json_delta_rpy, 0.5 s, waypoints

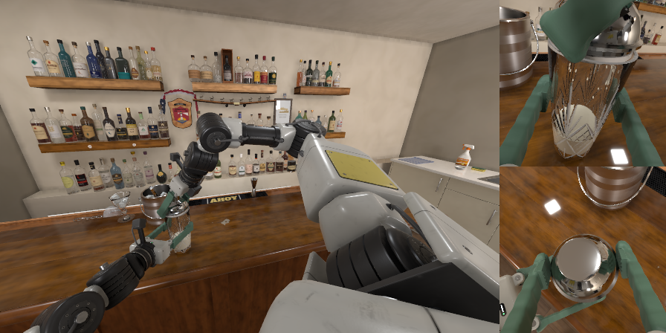R 609 -391 194, 61 3 -79, 6 -100 1, 86. L 603 -388 108, 36 -92 -17, -93 -36 0, 78. Camera 118 -80 518, 48 -82 -33, -86 -50 0

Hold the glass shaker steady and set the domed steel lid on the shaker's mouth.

{"right": {"position": {"x": -2.4, "y": -0.4, "z": -4.0}, "rotation": {"roll": 0.2, "pitch": -2.5, "yaw": 0.3}, "grip": 0.49}, "left": {"position": {"x": -0.2, "y": -0.3, "z": -0.9}, "rotation": {"roll": 0.2, "pitch": -0.1, "yaw": 0.0}, "grip": 0.48}}
